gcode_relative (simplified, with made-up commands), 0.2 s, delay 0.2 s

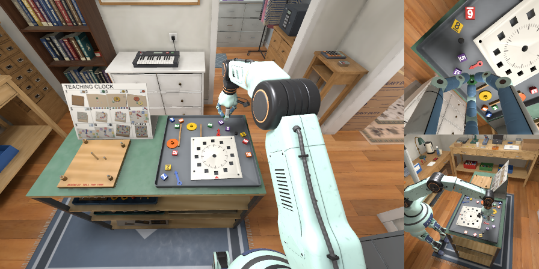R 642 88 143, 1 -1 -100, -44 90 -1, 14, tips 0 -13 146, 13 7 146, -15 8 147. Base. Head 0 50. Camera 47 210 702, 64 0 -77, 0 -100 0

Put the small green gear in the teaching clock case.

G91 G1 X-27.1 Y48.6 Z-0.3 A0.0 B0.0 C0.0 S0.3
